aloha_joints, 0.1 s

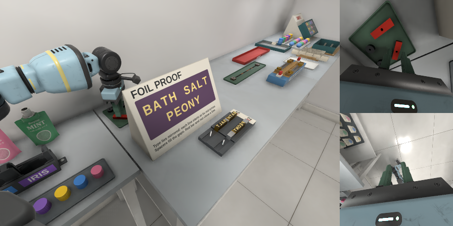R joints 115 82 -57 127 107 -111 78, 361 -383 984, 0 2 -100, -49 -87 -1, 26. L joints 121 52 -91 76 90 -89 -46, 597 393 841, -1 1 -100, -94 -33 0, 26. Torso joints 333. Base. Head 21 40. Camera 217 30 1242, 71 27 -65, 36 -93 0
[2.114, 0.899, -1.591, 1.334, 1.565, -1.546, -0.795, 0.24, 2.013, 1.425, -0.992, 2.218, 1.860, -1.933, 1.362, 0.24, 0.333, 0.000, 0.000, 0.000, 0.367, 0.705]

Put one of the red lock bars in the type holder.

[2.097, 0.900, -1.617, 1.336, 1.564, -1.507, -0.797, 0.24, 2.007, 1.428, -0.996, 2.220, 1.856, -1.927, 1.359, 0.24, 0.335, 0.000, 0.000, 0.000, 0.366, 0.705]
